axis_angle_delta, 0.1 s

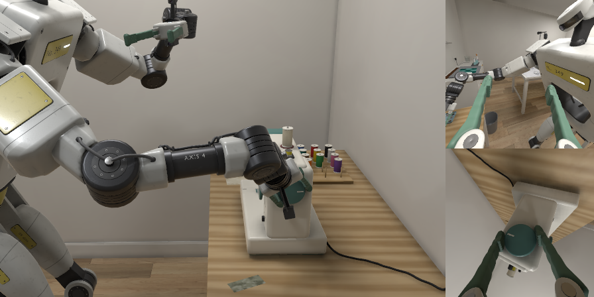R 752 -155 207, 36 71 -60, -85 -1 -52, 69. L 369 86 576, -36 -93 -7, -93 36 -10, 124. Camera 558 -1256 709, 1 95 -33, 100 -1 0

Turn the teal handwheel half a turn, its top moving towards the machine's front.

right position: -0.1 -0.1 -0.1; rotation: -0.01 -1.00 0.00 6.5; gripper: 5.5
left position: 0.0 0.0 0.0
